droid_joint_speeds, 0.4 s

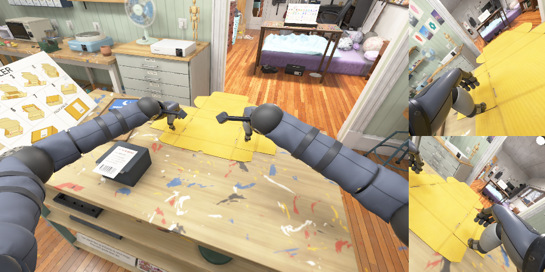R joints 75 9 -73 81 28 -70 58, 670 72 103, 29 7 -96, 93 23 29, 44, tips 15 17 124, 21 77 125, 4 77 125, -13 78 122, -28 79 109. L joints 62 54 -63 84 38 -48 45, 708 366 46, 30 4 -95, -95 -10 -30, 45, tips 15 -17 124, 21 -77 125, 4 -77 126, -12 -77 122, -27 -80 109. Torso joints 621. Base. Head 20 39. Camera 132 30 504, 73 27 -63, 34 -94 0

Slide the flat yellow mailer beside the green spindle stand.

[-0.10, -0.24, -0.12, -0.63, -0.11, 0.45, -0.02, 0.54, 0.000, 0.000, 0.000, 0.000, 0.000, 0.000, 0.000, 0.000, 0.000, 0.000, 0.000, 0.000, 0.000, 0.000, 0.000, 0.00, 0.00, 0.00, 0.00, 0.00, 0.00, 0.00, 0.53, 0.000, 0.000, 0.000, 0.000, 0.000, 0.000, 0.000, 0.000, 0.000, 0.000, 0.000, 0.000, 0.000, 0.000, 0.000, 0.000, 0.000, 0.000, 0.000, 0.00, 0.00]
